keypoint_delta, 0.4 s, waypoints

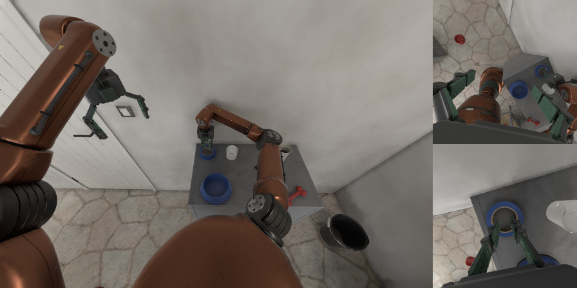R -61 750 613, 1 100 8, 100 0 -2, 28. L -323 357 388, 0 100 0, 72 0 70, 138. Camera 826, 0 76 65, 100 0 0

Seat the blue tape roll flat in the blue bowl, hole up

R499512499499500503499500503 L500500500
